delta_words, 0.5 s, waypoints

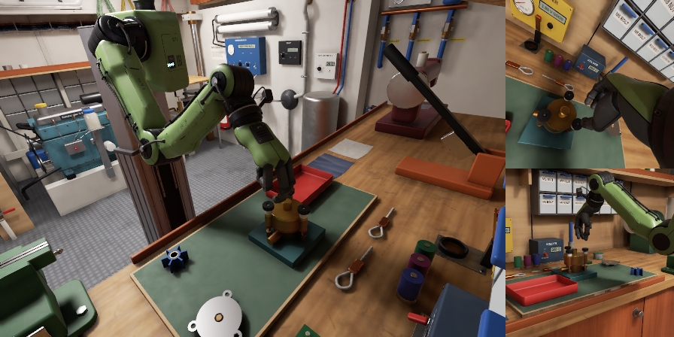R 23 281 416, 0 100 0, 54 0 -84, 27, tips 15 26 124, 24 68 125, 6 68 125, -10 40 66. Camera 1347, -3 48 88, 100 6 0

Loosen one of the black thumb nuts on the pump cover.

R left 11 down 16 away 11t500500500i500500500m500500500r500500500
